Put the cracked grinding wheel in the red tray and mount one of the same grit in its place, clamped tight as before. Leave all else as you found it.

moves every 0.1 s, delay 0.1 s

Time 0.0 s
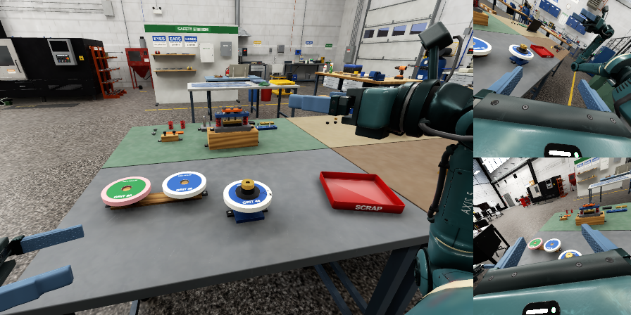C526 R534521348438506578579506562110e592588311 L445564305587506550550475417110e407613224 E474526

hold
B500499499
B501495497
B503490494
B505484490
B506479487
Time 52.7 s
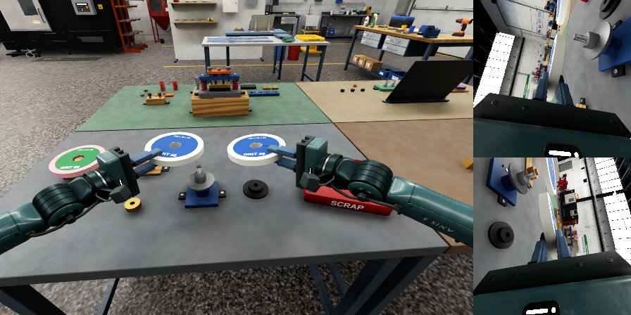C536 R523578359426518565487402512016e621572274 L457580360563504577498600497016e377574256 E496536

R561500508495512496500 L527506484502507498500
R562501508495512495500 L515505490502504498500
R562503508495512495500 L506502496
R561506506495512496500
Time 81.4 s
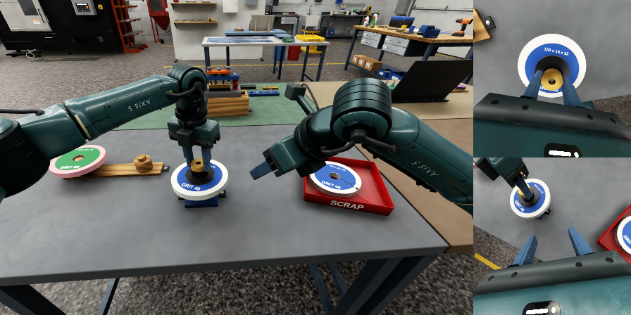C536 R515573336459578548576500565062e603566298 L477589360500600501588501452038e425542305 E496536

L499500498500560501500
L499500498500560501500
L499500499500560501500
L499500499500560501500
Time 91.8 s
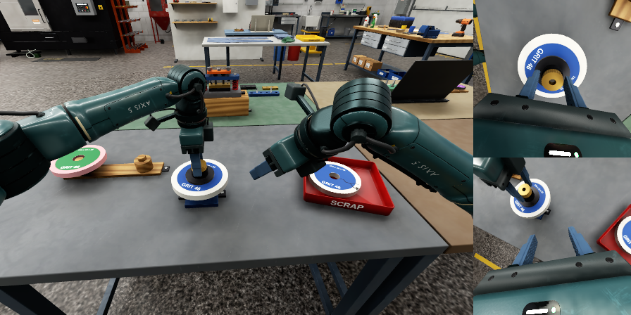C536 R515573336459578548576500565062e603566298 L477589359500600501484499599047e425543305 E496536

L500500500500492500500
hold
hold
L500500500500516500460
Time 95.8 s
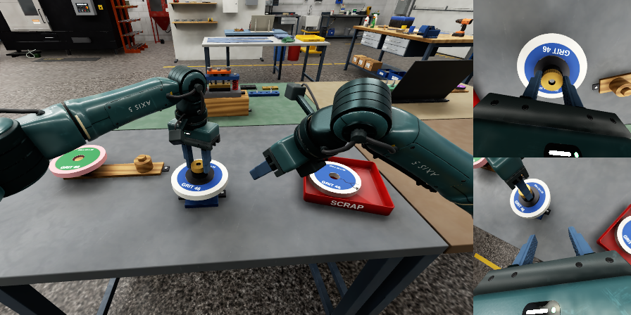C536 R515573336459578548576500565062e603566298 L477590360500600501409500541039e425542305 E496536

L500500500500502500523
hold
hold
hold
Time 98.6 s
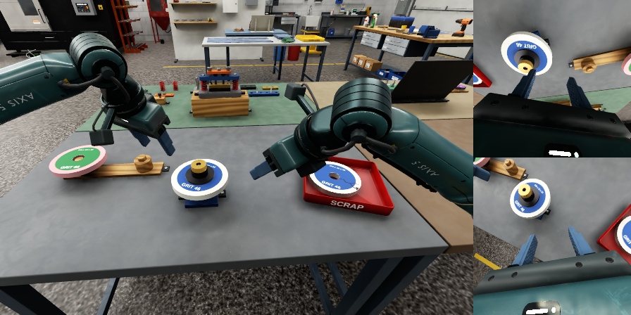C536 R515573336459578548576500565062e603566298 L457570355509593536410492542062e394538289 E496536

done
